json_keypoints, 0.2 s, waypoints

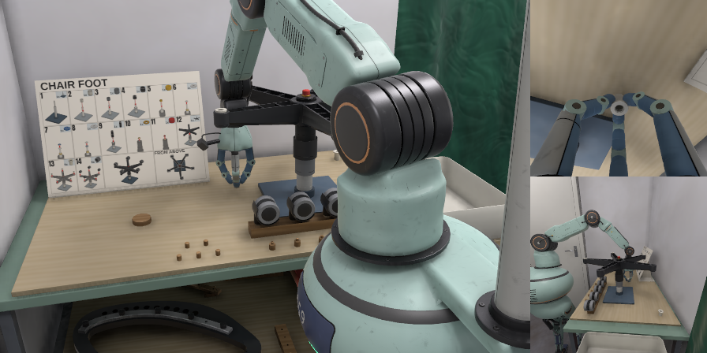R 90 -594 54, 0 0 -100, -20 -98 0, 13, tips 0 -14 146, 14 8 146, -11 7 146. Base. Camera 294 576 581, -21 -89 -40, -97 24 -2
{"arm": {"points": [90.7, -594.4, 174.4, 93.6, -578.2, 54.4, 87.2, -610.3, 54.4], "thumb": [0.0, -14.2, 146.3], "index": [13.8, 7.7, 146.4], "middle": [-11.3, 6.5, 146.4]}, "base": [0.0, 0.0, 0.000]}

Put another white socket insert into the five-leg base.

{"arm": {"points": [89.0, -589.5, 215.4, 90.7, -579.3, 95.4, 86.8, -598.9, 95.4], "thumb": [0.0, -8.6, 144.2], "index": [5.6, 3.4, 142.5], "middle": [-3.4, 1.8, 142.5]}}
